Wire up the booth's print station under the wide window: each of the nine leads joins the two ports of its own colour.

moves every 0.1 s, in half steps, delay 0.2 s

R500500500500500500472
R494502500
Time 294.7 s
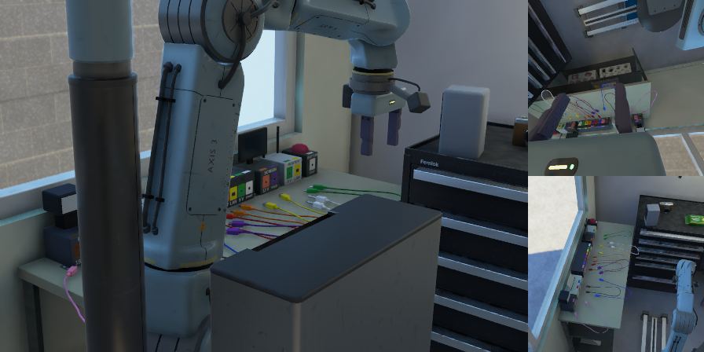C517 R538571524500600501438500422072e482516465

R482504503500498500500
R462508508501496502500
R443514514501494502500
R424520519501492504500
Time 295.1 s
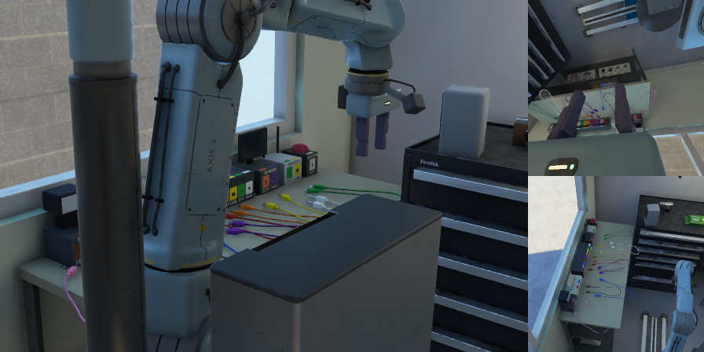C517 R535572524499600501438500421044e482515465

R409522521501490504500
R401524522501490504500
R398524520501490504500
R399524516502490506500
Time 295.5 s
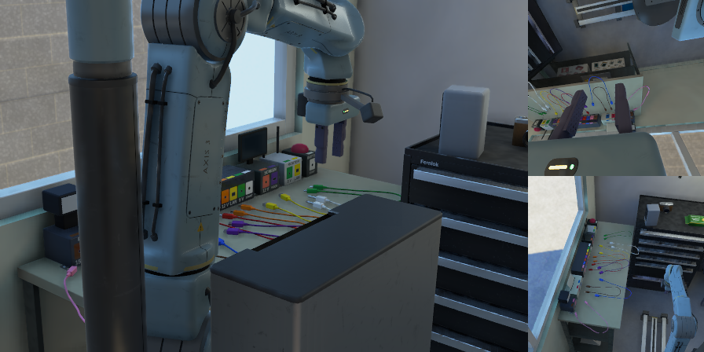C517 R518577528497600501444499417044e478514460

R399524510502490506500
R396526504502490506500
R397526500502488506500
R400526496502490506500
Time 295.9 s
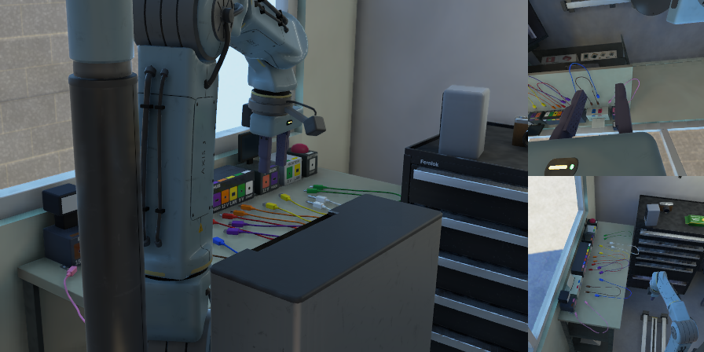C517 R495582531493600502450499413044e475514455

R399526494501490504500
R397526489501490504500
R399526484502490506500
R400526481502490506500
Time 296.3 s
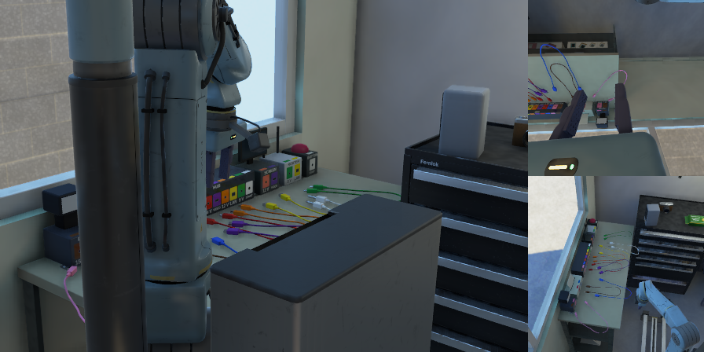C517 R473588530490599503458498409044e473513451

R399526477502488506500
R401526472502488506500
R404526469502490506500
R404526464502490506500
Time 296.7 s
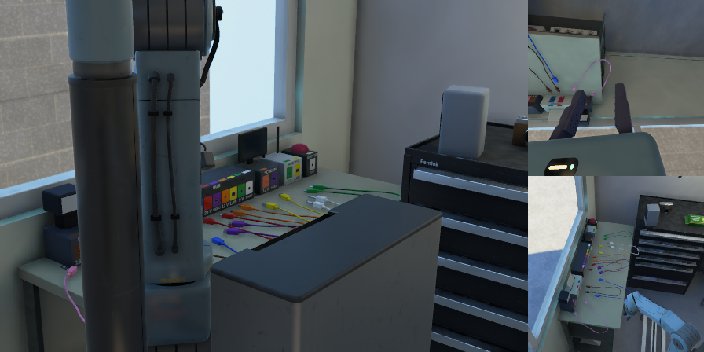C517 R451594525486599503465498406044e471513449

R406526462501490504500
R408524457501490504500
R409524454502490506500
R409526450502490506500
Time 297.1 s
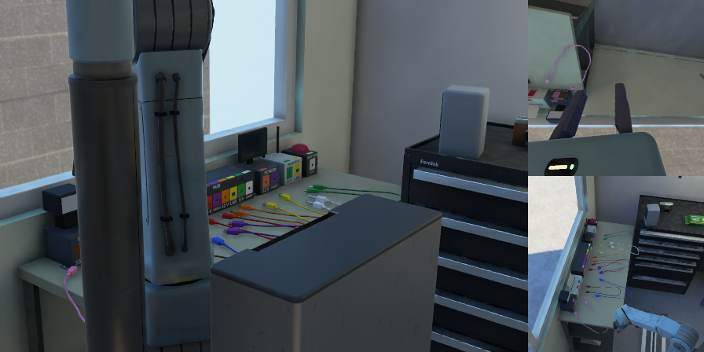C517 R430600517483599503473498404044e470513449

R413526448502490506500
R415524443502490506500
R418522438502490506500
R421524434501490504500
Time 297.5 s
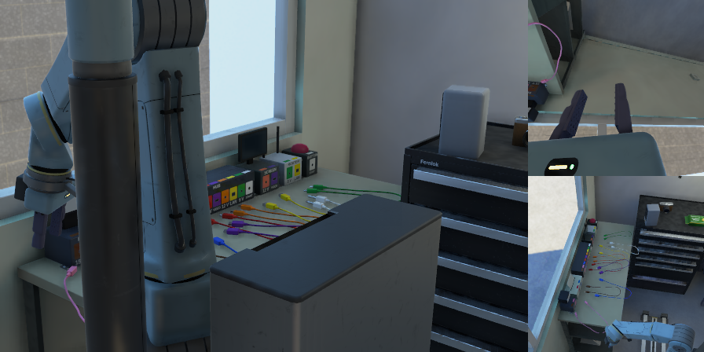C517 R411605505479598503480499402044e467513451

R422524434501490504500
R428522438500490504500
R438518445500492504500
R454514460501496504500
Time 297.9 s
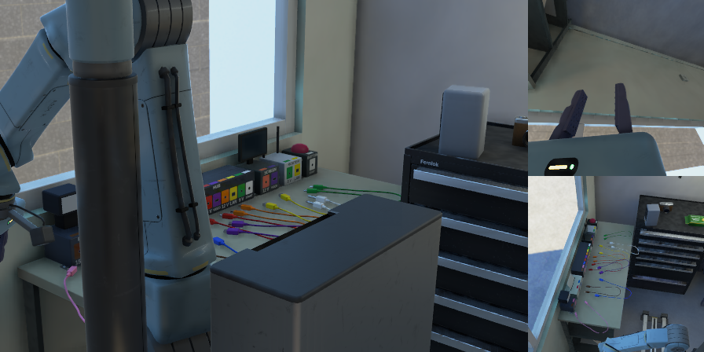C517 R393610491476597503488500401044e463514453

R470510473501496502500
R484504487
hold
R499500498
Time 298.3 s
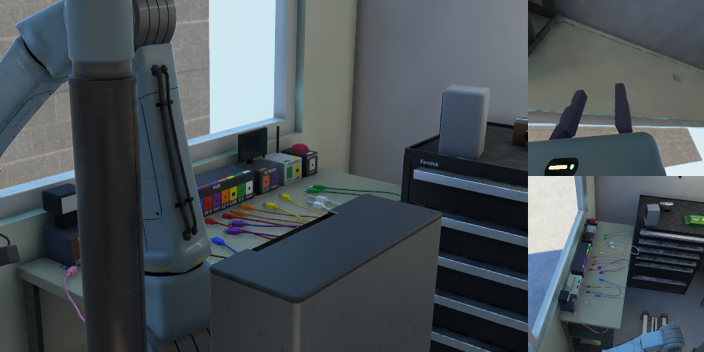C517 R385613483475597502492500400044e458515457

hold
hold
B500498499
B500493495
B500487491
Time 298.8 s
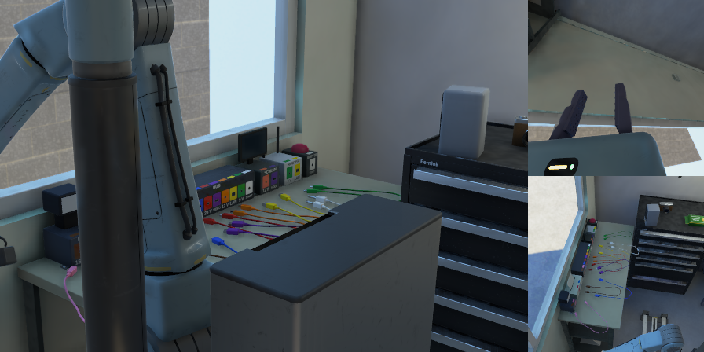C517 R384613482475597502492500400044e457515457

B500480486
B501473482
B501467477
B501461473
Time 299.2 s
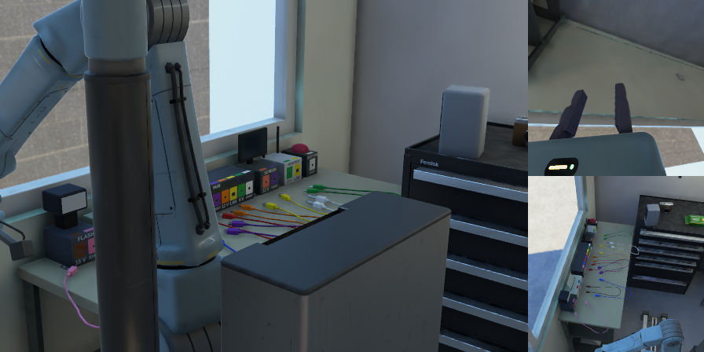C517 R390613491475597503489500401044e461515462

B503455469
B505450467
B506446464
B508441460
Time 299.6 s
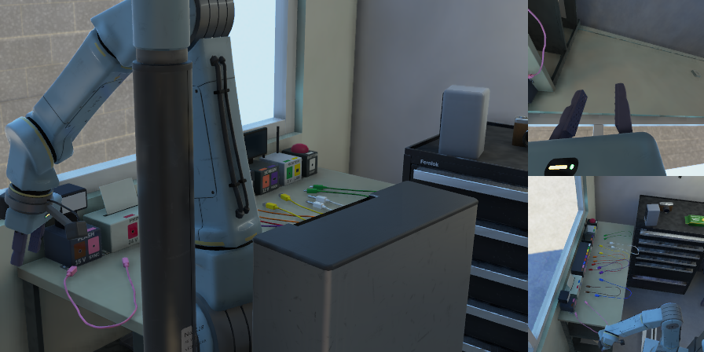C517 R406613513475597505480500402044e473515477

B510437458
B513435456
B516433455
B518432454
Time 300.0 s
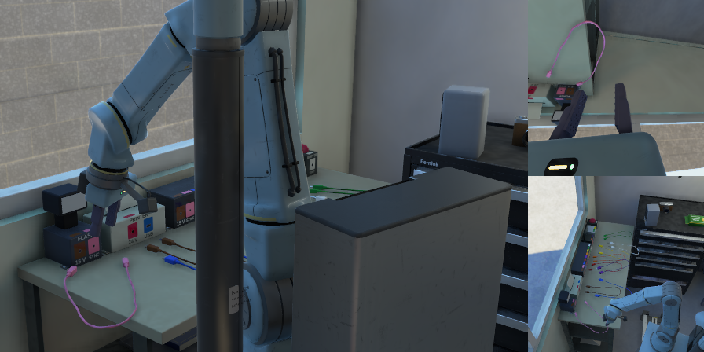C517 R430613545476597508468500405044e492515499

B521431453
B523432453
B525435454
B528437454
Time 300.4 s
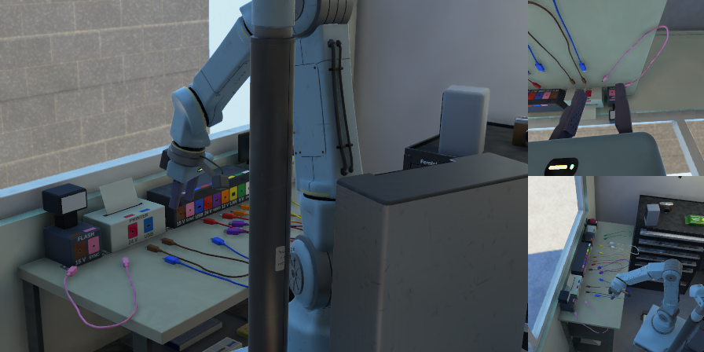C517 R460613581477597511455500411044e515515526

B529439455
B529443458
B529448460
B529452463
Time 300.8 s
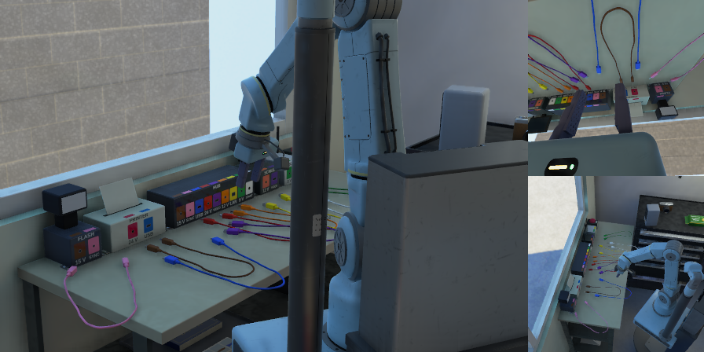C517 R491613614479597514443500418044e538515552

B528456465
B526462469
B524468473
B521473476
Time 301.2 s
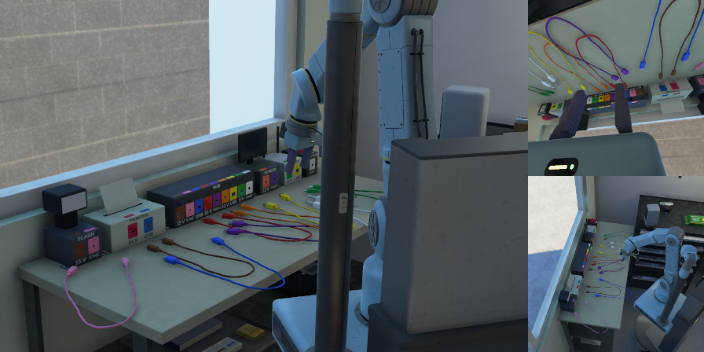C517 R516613639480597516434499425044e558515573

B515480480
B506491484
B501500490
B499502494
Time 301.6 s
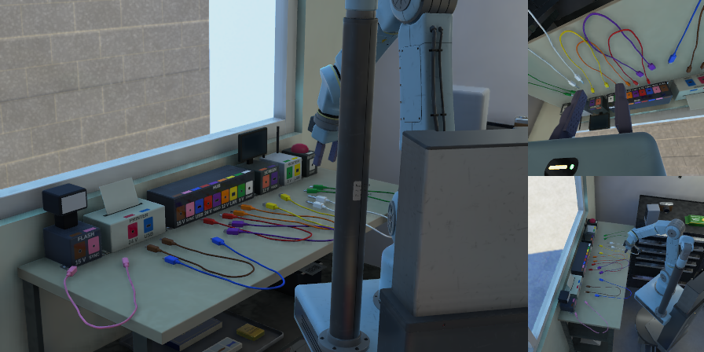C517 R531613653482597518429499429044e569515586

hold
hold
hold
hold
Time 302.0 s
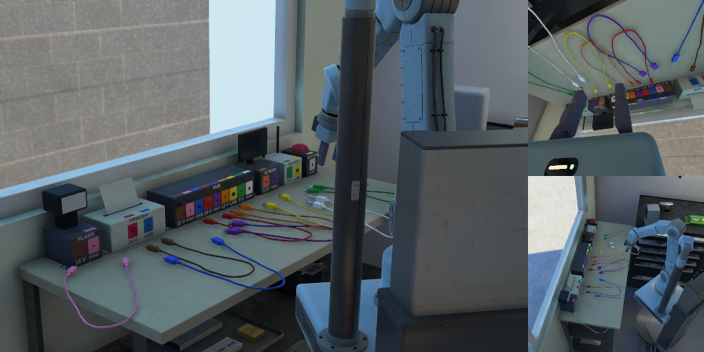C517 R532613653482597518428500430044e570515586

hold
R500508500e500508500
R500522500e500522500
R500538500e501536502
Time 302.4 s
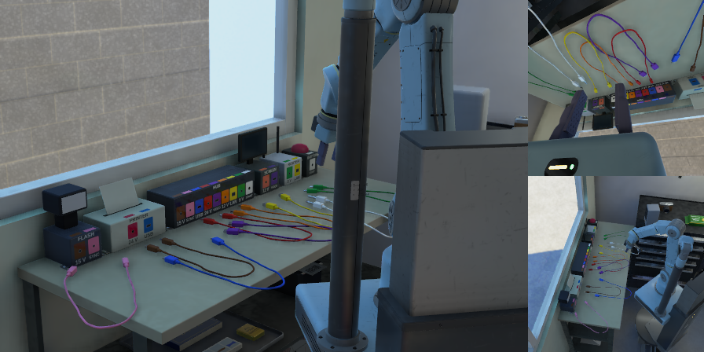C517 R532613653482597518428500430044e570515586

R500548500e500542504
R500550500e500542504
R500544500e499542503
R500538500e499540498
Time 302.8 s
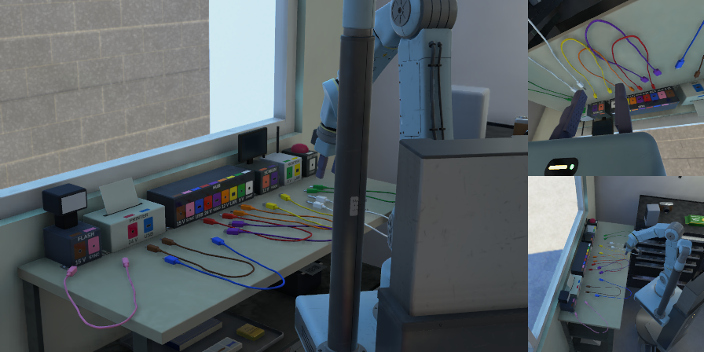C517 R532622653482597518428500430044e570522587

R500526500e501538491
R500512500e501524491
hold
hold
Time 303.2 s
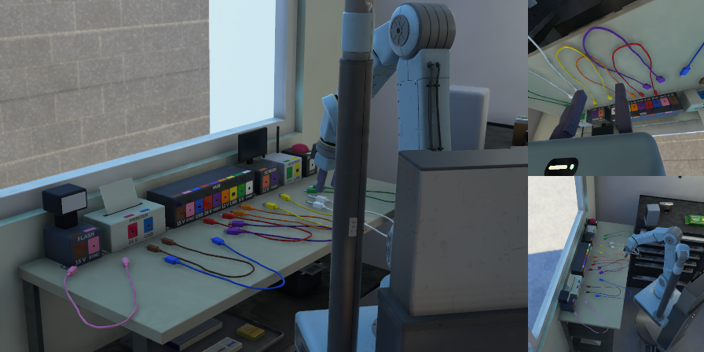C517 R532630653482597518428500430044e570530586

hold
hold
R491508514500494500469
R479516534500488500500
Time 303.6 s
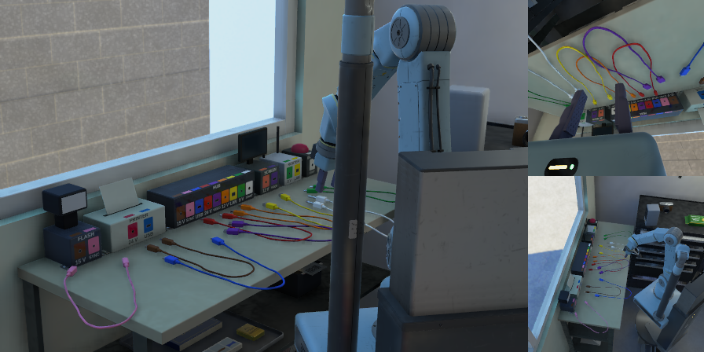C517 R532629653482597518428500430044e570531586

R465528559500480500500
R456536573500474500500
R450542586500470500500
R448540587500470500500
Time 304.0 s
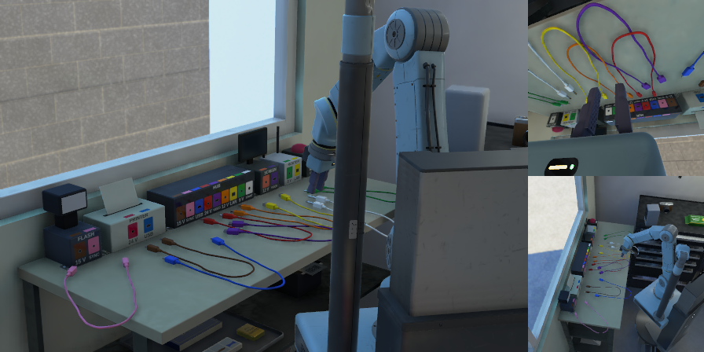C517 R526634662480597516437500423016e570534596

R446542588501468502500
R448542587501470502500
R453538578500474500500
R458534568502478499500
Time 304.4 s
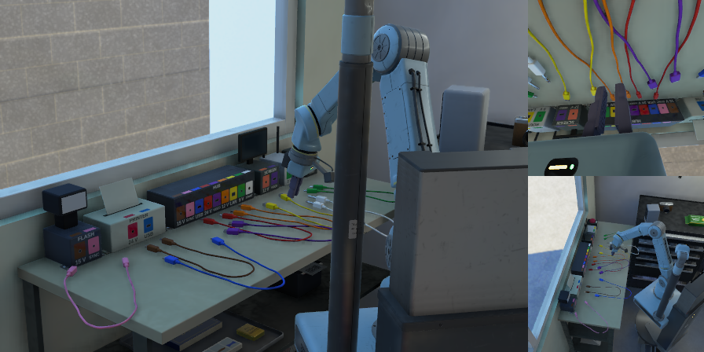C517 R516642679477597511454499411013e567544621

R471526548503484501500
R485516527501492502500
R494506513
hold
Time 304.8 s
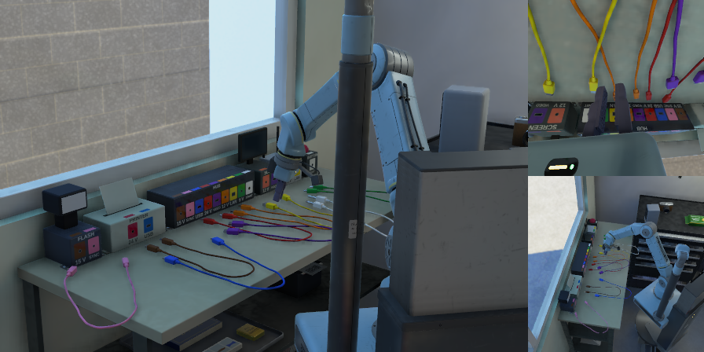C517 R507650694475597507470499405013e563556636

R500500500
hold
hold
R502480499
R503464497
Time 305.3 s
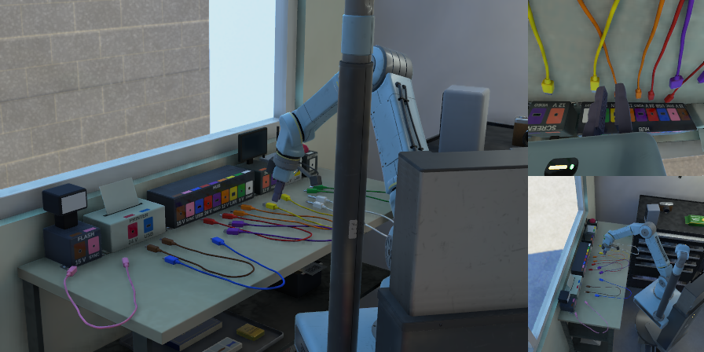C517 R507650695475597507471500404013e563557638

R503472490500502500500
R503492486500508500500
R502504471500514500500
R501508459500520500500
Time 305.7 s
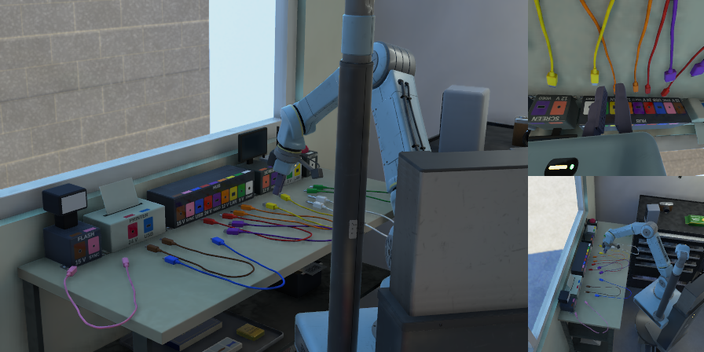C517 R507645694475597508469500405013e564555635

R501514452500522500500
R500518457500518500500
R500514468500512500500
R501510480499508498500
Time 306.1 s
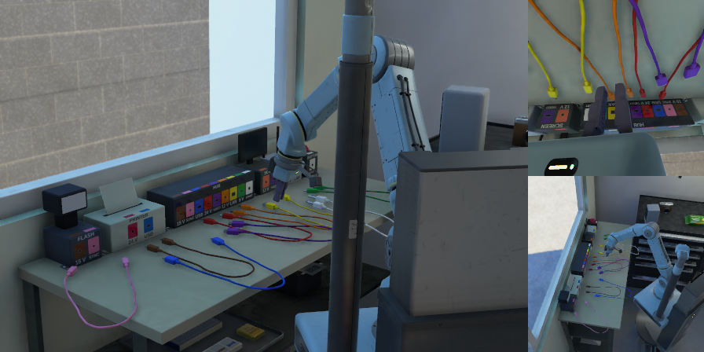C517 R507647685476597511456500410013e562551629

R500506489
R499502496500500500500
R500500500
hold
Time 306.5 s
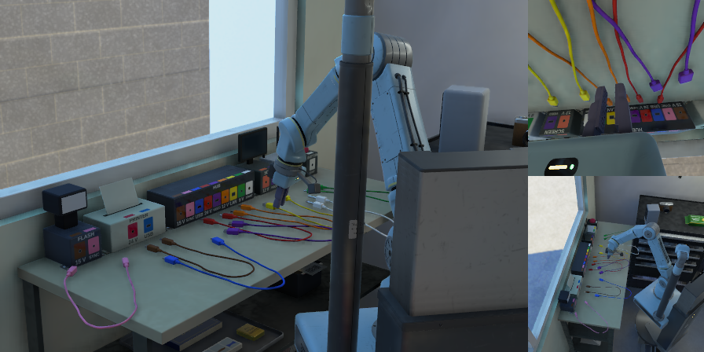C517 R507649681478597512451500413013e560549626

hold
R490506506500498500500
R477512513500496500500
R466518518500494500500
R462524519500494500500
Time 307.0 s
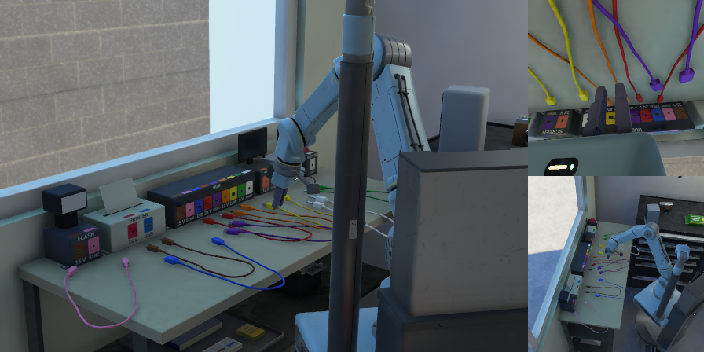C517 R506650682477597512452500412013e560549627

R470532516500496500500
R483534511500498500500
R493526503
R498518501
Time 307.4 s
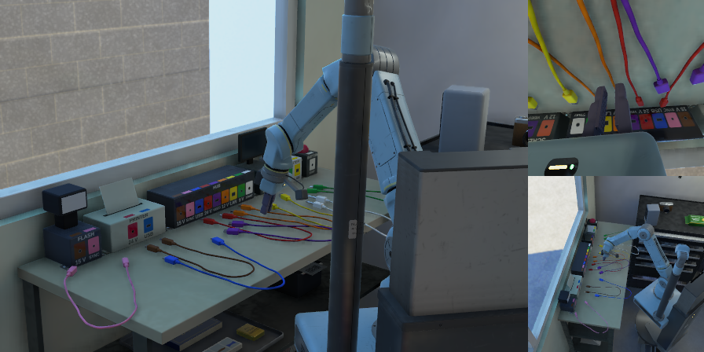C517 R499656685477597511456499410013e555555633

hold
hold
hold
R501500502500500500487
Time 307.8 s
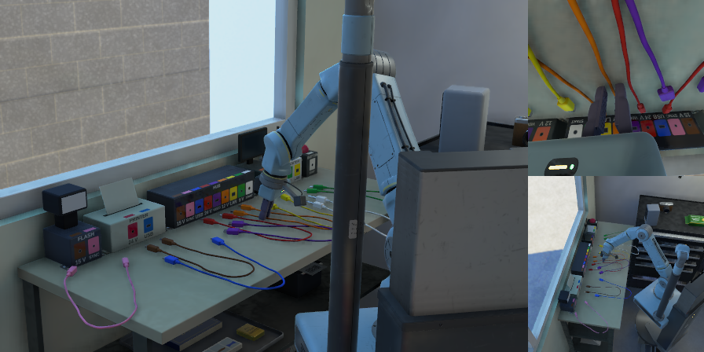C517 R499659686477597511456499410013e553557635

R501500504
hold
hold
hold
R506496498
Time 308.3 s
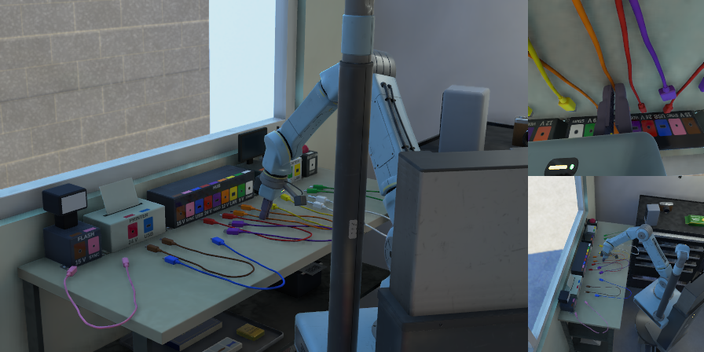C517 R499659686477597511456499410003e554557635

R513494495
R523492489
R528494485
R525498486
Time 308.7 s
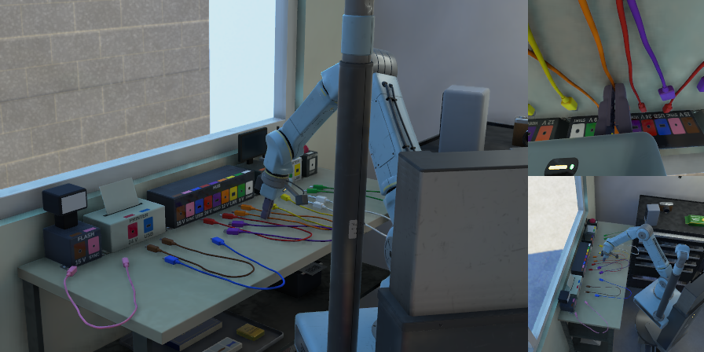C517 R500658686477597511456500410002e555556635

R516502492
R509502494
R504502499
hold
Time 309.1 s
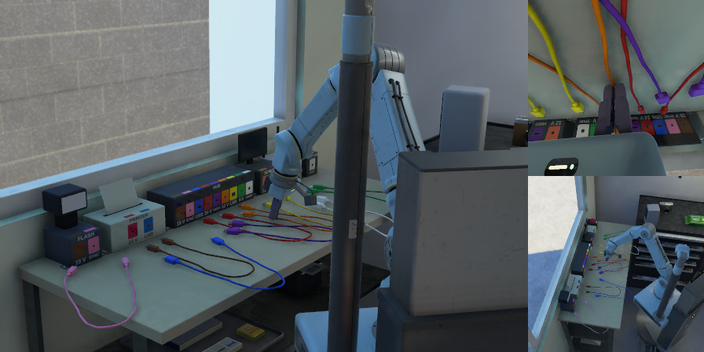C517 R505658683477597511456500410002e558554633

hold
R499500498500500500510
hold
R499500498
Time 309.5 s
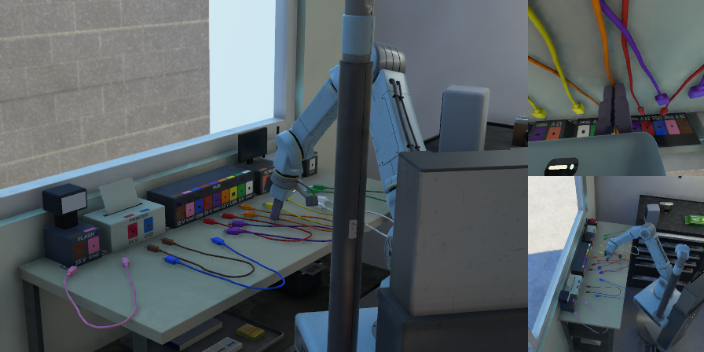C517 R506658683477597511456500410002e558554633

hold
hold
hold
R500490500
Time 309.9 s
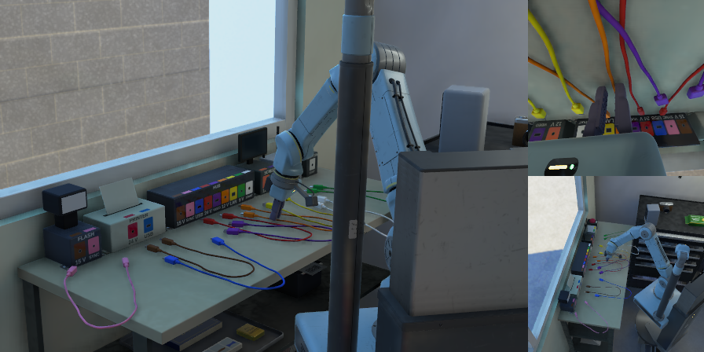C517 R505658682477597511456500410012e558554633

R500480500
R502464499
R503454501
R503454512500506500500
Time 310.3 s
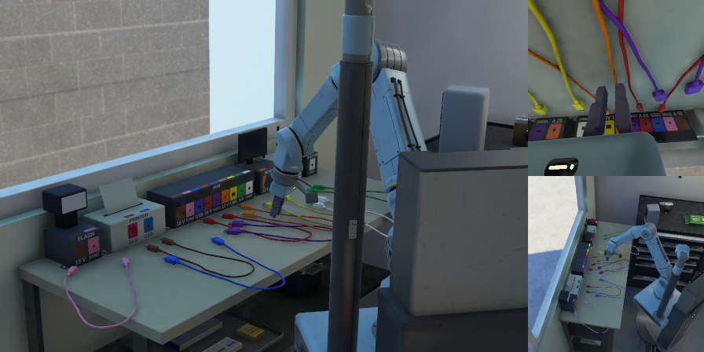C517 R506655682477597511456499410012e558553632

R498464529500512500510
R497482553500518500500
R496498572500524500500
R496510577500524500500
